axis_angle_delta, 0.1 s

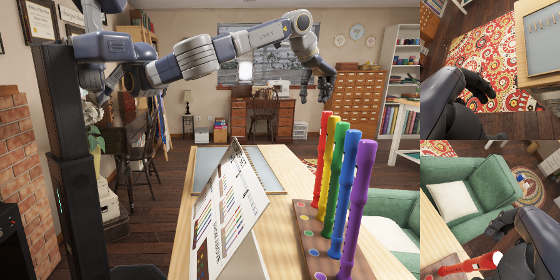R 419 -645 388, -4 -1 -100, 93 -38 -3, 60, tips 15 9 124, 24 84 125, 6 85 125, -10 41 65, -22 40 58. L 443 247 329, 0 0 -100, -94 34 0, 50, tips 15 -15 124, 23 -79 126, 7 -79 125, -10 -41 66, -21 -39 59. Base. Camera -386 -968 496, 69 67 -29, 69 -72 -1

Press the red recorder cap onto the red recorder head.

right position: 0.6 3.7 -0.8; rotation: -0.26 0.48 0.84 12.7; gripper: 6.0; thumb: 0.0 0.0 0.0; index: 0.0 0.1 0.0; middle: 0.0 0.0 0.0; ring: 0.0 0.0 0.1; little: 0.0 0.0 0.0
left position: 0.1 0.0 0.0; gripper: 4.9; thumb: 0.0 0.0 0.0; index: 0.0 0.0 0.0; ring: 0.0 0.0 -0.1; little: 0.0 0.0 0.0
base: 0.0 0.0 0.0
